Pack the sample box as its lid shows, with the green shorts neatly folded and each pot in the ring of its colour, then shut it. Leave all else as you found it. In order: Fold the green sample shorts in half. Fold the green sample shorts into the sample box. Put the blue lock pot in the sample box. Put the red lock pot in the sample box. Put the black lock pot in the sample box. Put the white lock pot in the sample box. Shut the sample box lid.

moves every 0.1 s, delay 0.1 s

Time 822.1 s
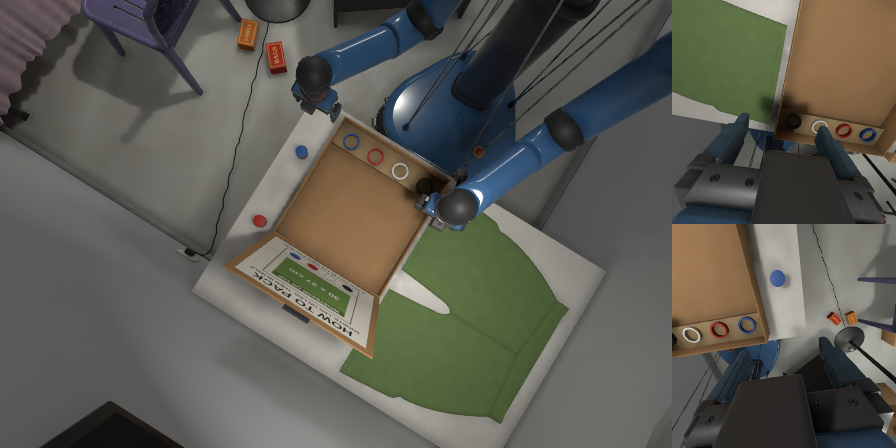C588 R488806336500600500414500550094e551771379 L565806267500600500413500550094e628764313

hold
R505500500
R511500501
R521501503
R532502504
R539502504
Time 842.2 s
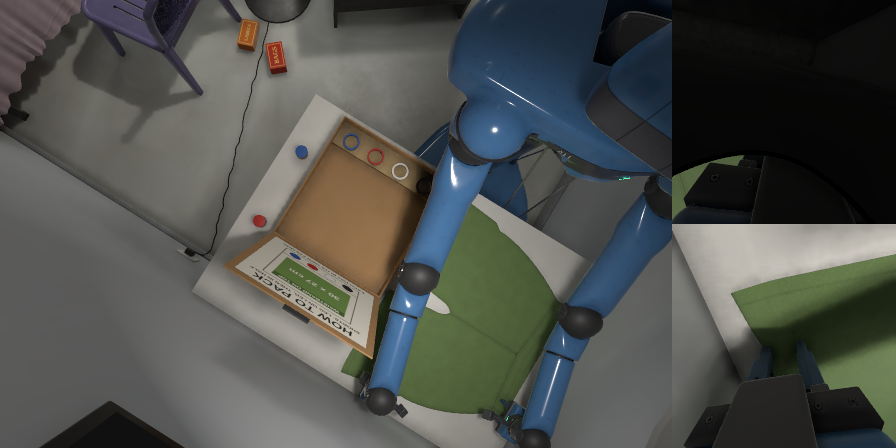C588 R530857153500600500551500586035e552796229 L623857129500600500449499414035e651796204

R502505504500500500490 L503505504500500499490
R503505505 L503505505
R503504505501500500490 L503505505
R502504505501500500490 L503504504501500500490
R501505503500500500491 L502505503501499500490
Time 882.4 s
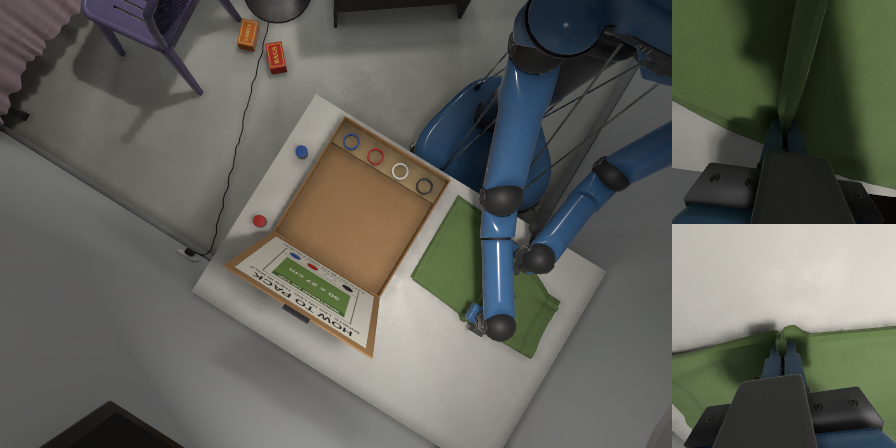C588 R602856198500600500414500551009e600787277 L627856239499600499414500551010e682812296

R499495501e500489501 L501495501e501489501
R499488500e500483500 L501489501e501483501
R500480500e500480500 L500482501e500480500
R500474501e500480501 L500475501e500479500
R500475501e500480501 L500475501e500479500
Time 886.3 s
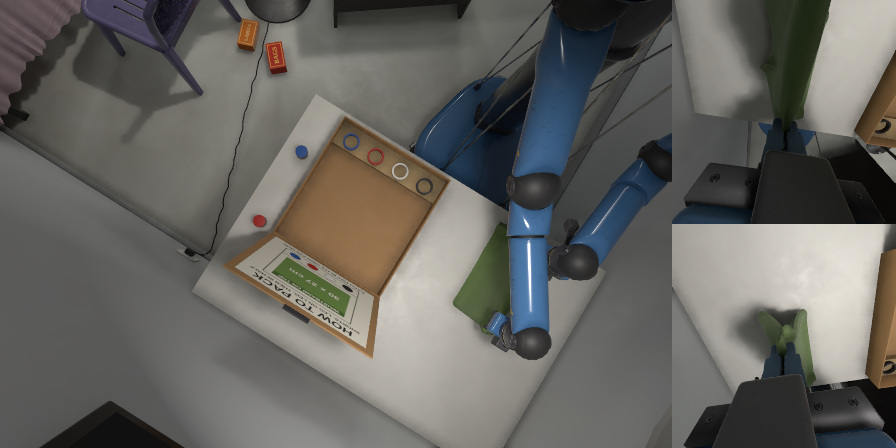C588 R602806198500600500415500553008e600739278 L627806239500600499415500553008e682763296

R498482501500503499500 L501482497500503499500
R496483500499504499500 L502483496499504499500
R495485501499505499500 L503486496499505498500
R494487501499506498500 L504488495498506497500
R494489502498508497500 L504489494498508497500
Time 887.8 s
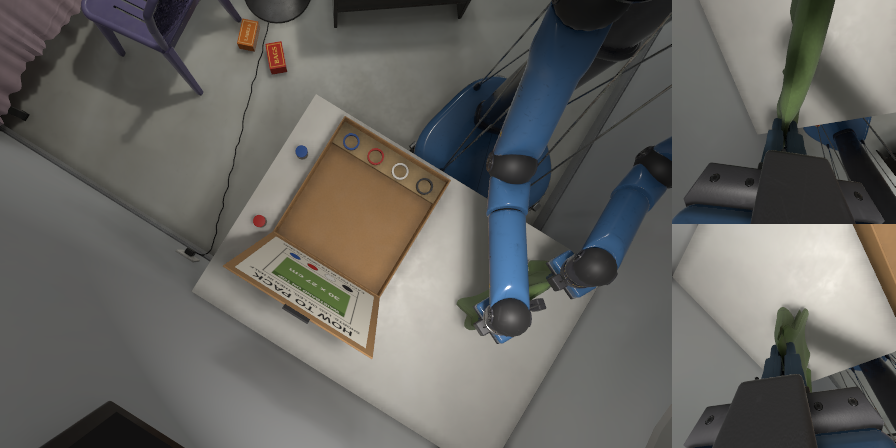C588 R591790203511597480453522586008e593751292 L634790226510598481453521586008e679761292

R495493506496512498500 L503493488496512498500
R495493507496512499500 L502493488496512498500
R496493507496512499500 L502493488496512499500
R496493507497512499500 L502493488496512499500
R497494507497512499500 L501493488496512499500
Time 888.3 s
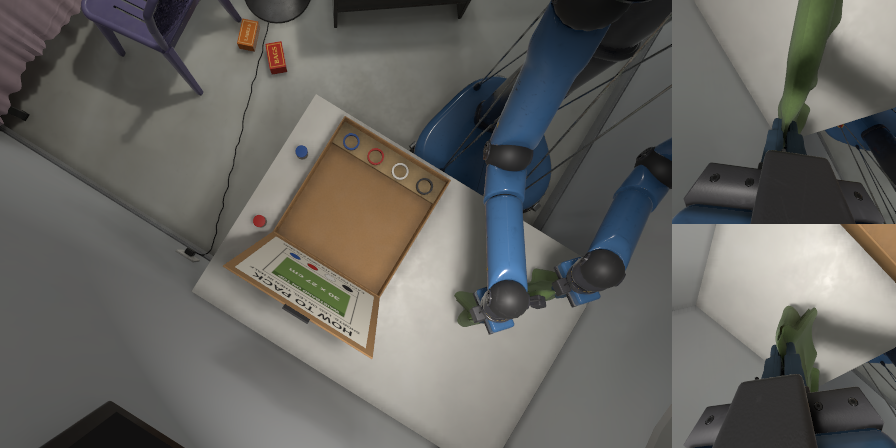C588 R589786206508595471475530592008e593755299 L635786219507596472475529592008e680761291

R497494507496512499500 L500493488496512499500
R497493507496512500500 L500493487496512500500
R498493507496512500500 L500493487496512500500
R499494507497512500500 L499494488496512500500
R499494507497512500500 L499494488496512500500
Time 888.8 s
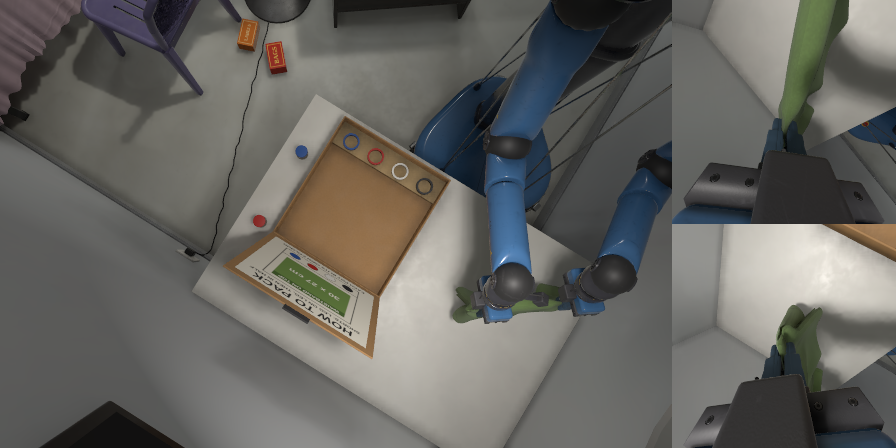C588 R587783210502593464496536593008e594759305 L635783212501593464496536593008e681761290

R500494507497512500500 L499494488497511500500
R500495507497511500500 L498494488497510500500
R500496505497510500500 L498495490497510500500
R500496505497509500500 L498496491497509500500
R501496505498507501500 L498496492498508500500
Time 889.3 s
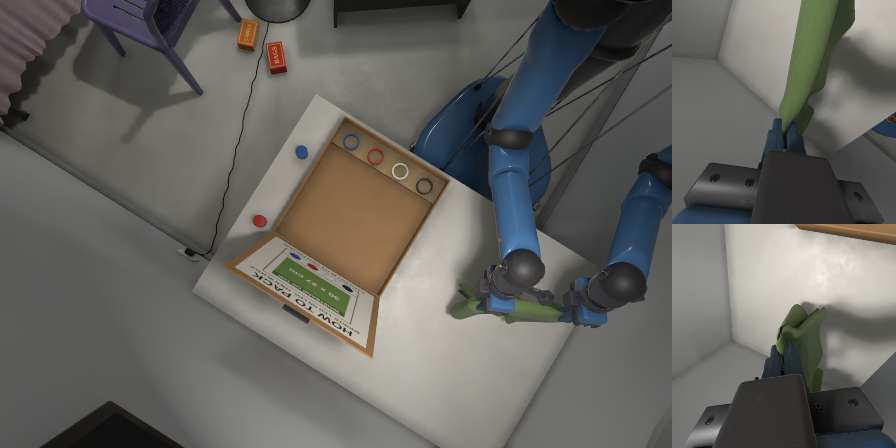C588 R587781213494591459515541590008e596761310 L634781206493591459515541590008e681760288

R501496504499506501500 L498496493498507501500
R500498503499506500500 L499497495498505501500
R500498502499504500500 L500498497499504500500
R501498502499503500500 L499498498
L499499499500501500500
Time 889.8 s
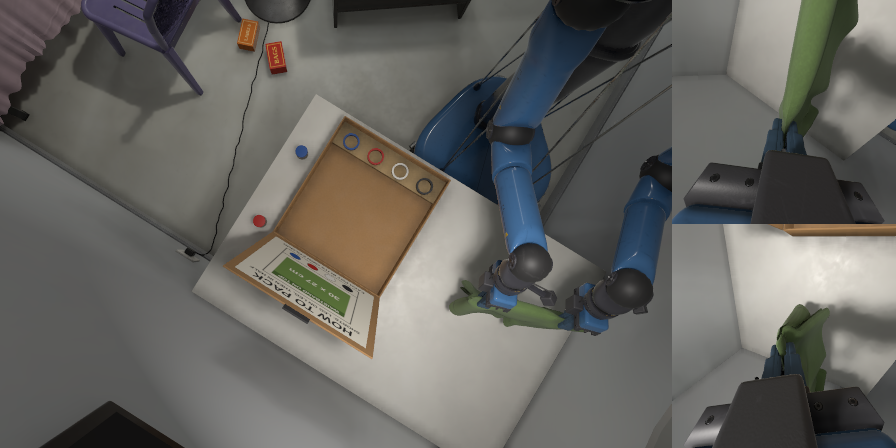C588 R587780215489590458523543587008e597761311 L634779203489590458523543587008e682760287

L500499500
L501499500499501500500
hold
hold
L500499501
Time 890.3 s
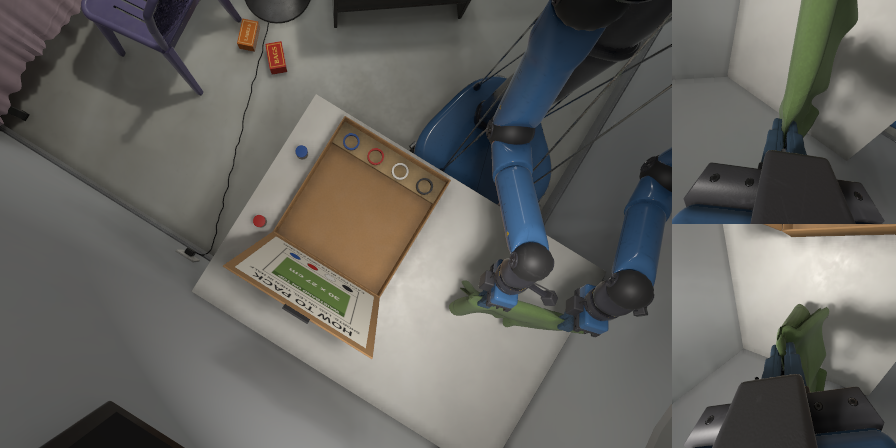C588 R587779215489590458524544587008e597762311 L634779202488590458525544586008e682760287

hold
R500499501
L500498502
hold
R500499501
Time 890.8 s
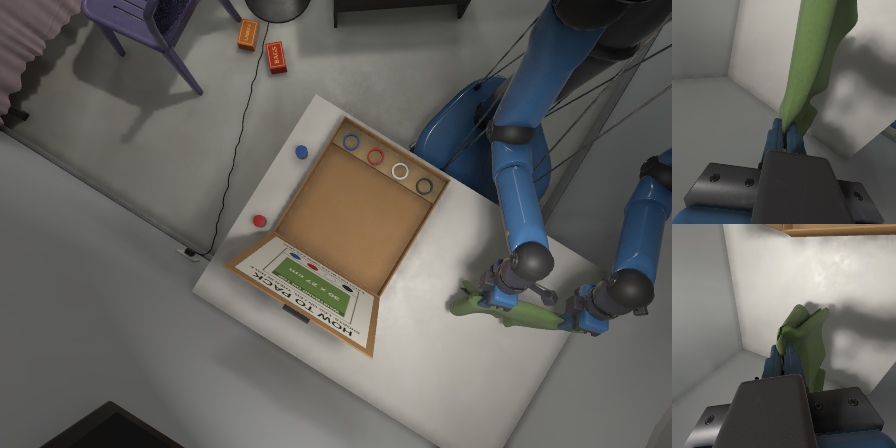C588 R587779215489590458524544587008e597762311 L633779203488590458525544586008e682760287

hold
hold
hold
hold
hold
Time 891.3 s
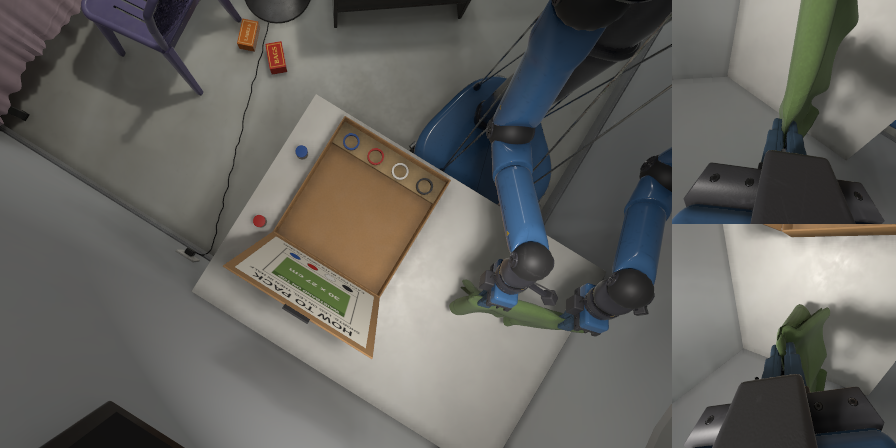C588 R587779215489590458524544587008e597762312 L633779203488590458525544586008e682760287

hold
hold
hold
hold
hold
hold
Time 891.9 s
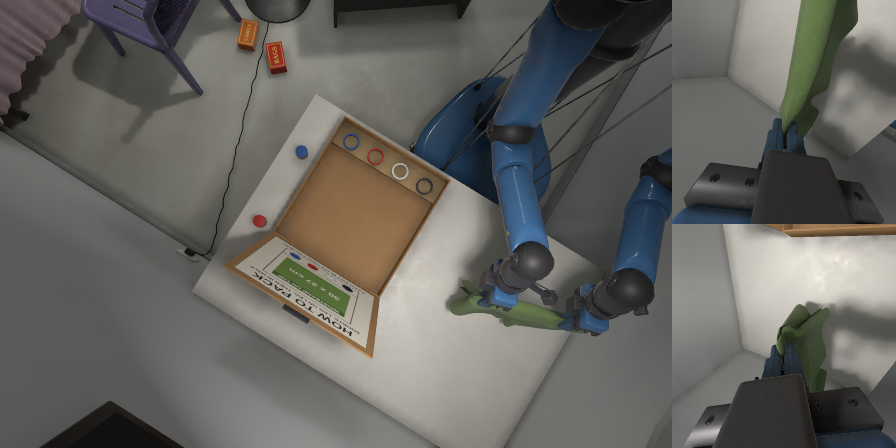C588 R587779215489590458524544587008e597762311 L633779203488590458525544586008e682760287

hold
hold
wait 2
B500498499
B500493496
L499499500500500500500 B500484492
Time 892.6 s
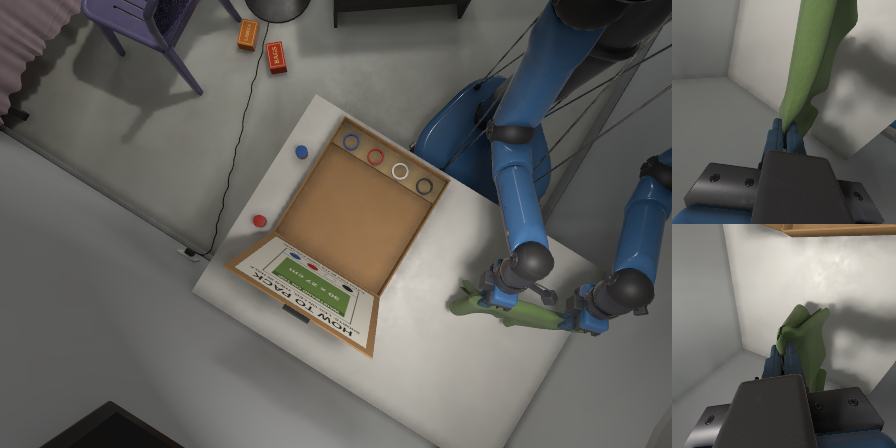C588 R587779215488590458524544587008e597762312 L633779203488590458525544586008e681760287

B500474488
B500465484
B499458480
B499452476
B499448474
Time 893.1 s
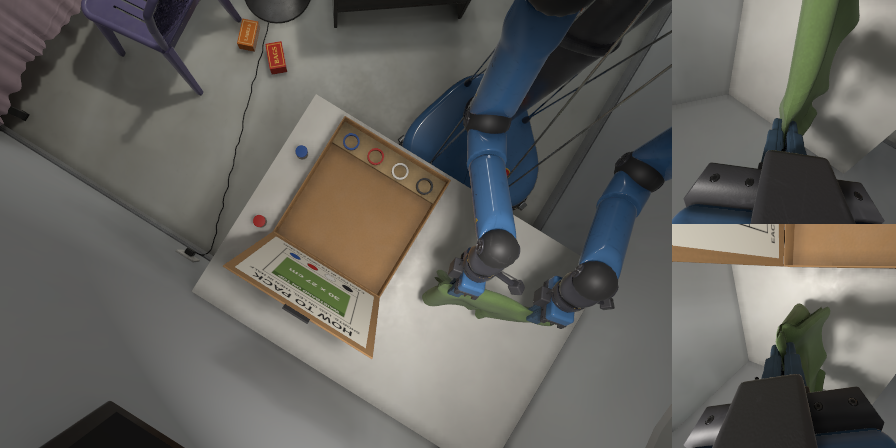C588 R562779224486590459529543585008e574762322 L607779209485590459530544585008e657760291

B499445473
B499443472
L501499501 B499443471
B499444472
B499446473
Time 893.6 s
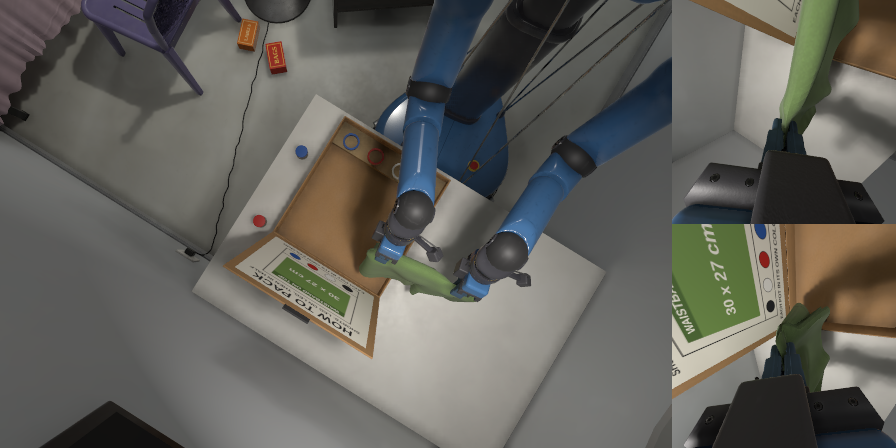C588 R519779245482590461538544581008e542762340 L563779224481590461539544581008e621760300

B499449475
B499455477
B500461481
B500469484
B500477488
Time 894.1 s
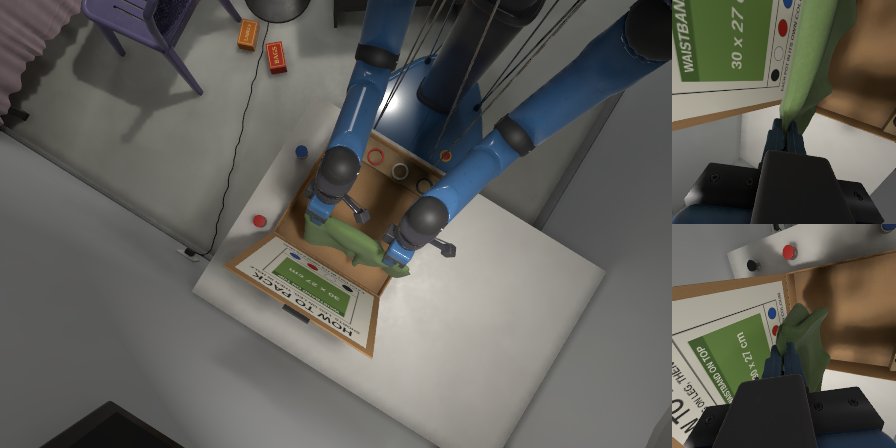C588 R486779265479590462545544578008e519762356 L527779241478590462546544577008e594760310

B500486493
hold
hold
hold
hold
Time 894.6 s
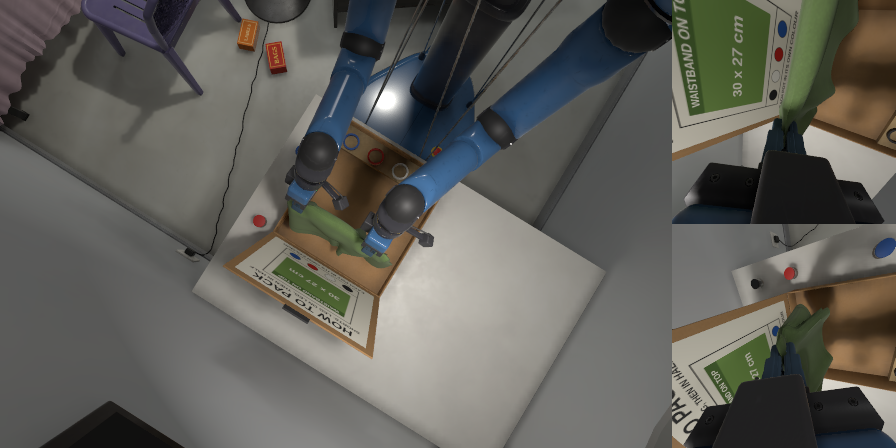C588 R479779269478590462547544577008e515762359 L521779244477590463547544577008e590760312

hold
hold
B500500500
hold
hold
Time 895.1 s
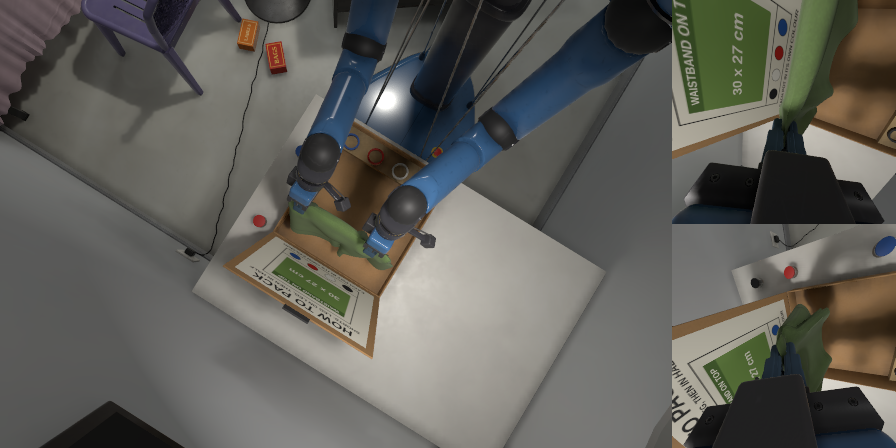C588 R480779269478590463547544577008e516762358 L521779244477590463547544577008e590760312

hold
hold
hold
hold
hold
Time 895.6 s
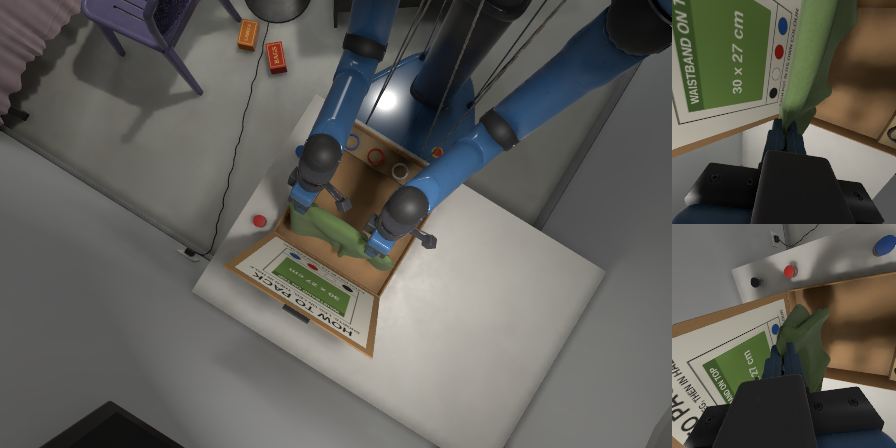C588 R480779268478590463547544577008e516762358 L522779243477590463547544577008e591760312

hold
hold
hold
hold
hold
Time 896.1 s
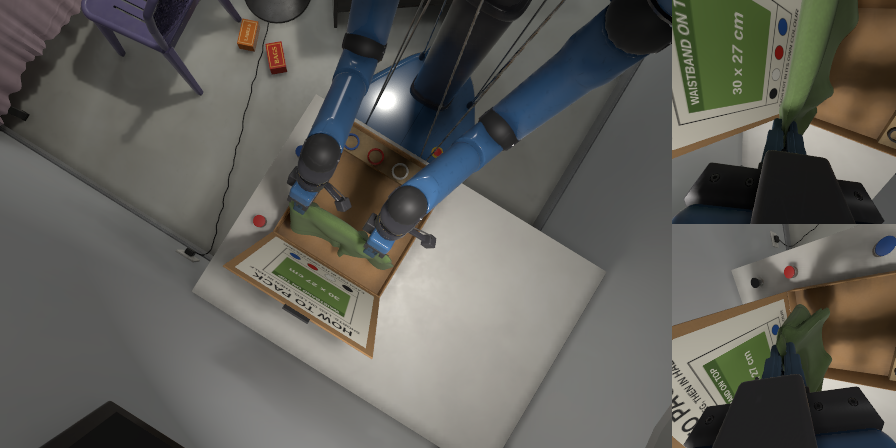C588 R480779268478590463547544577008e516762358 L521779244477590463547544577008e591760312

hold
R500500501 L500501501
R500502501 L500502500500499499500
R499504500 L499504500
R498506500 L498506501
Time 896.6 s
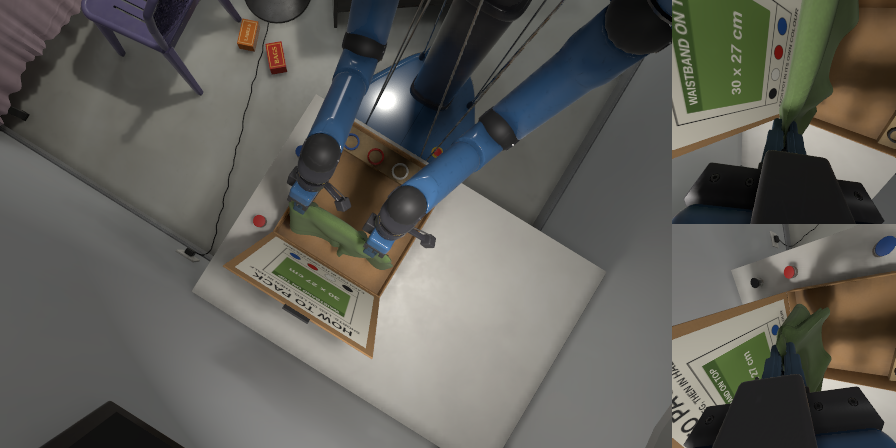C588 R480780268478590463547544577008e516762359 L521780243478590463546543577008e590760312

R497508500 L497509501
R496510500 L497511500
R495512499 L496512498
R495513498 L495512497
R495513496 L495512496
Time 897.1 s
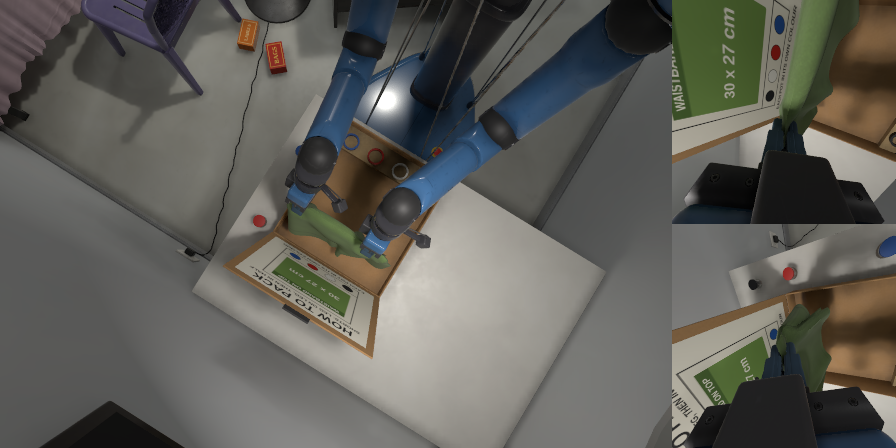C588 R478786268478590463547544577008e515762360 L519786243478590463546543577008e590760312

R496512495 L496512496
R496512494 L496512494
R495511492 L495511492
R494510491 L495510491
R494509490 L494509490
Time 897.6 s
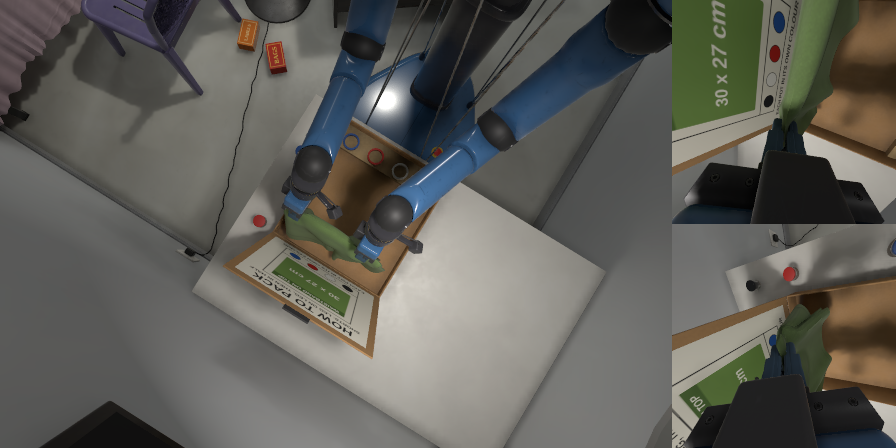C588 R475793264478590463547543577008e514761358 L517793239478590463546543577008e589759310

R493507489 L493507488
R492504487 L492504487
R491502486 L491502486
R491503487 L492503487
R494505491 L495505491
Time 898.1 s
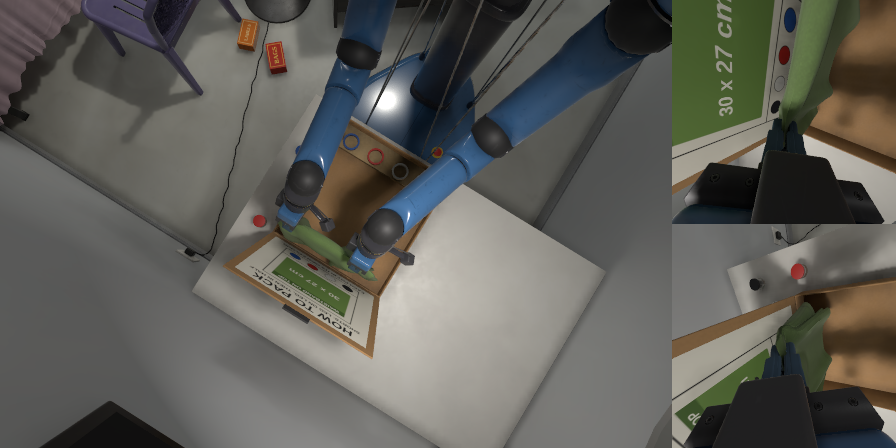C588 R471797257478590463547544577008e511758352 L512796232478590463546543577008e584755305

R498507497 L498507497
R502510502 L501510502
R504512506 L504512506
R505510508 L505509508
R506506509499500500500 L505506509499500501500
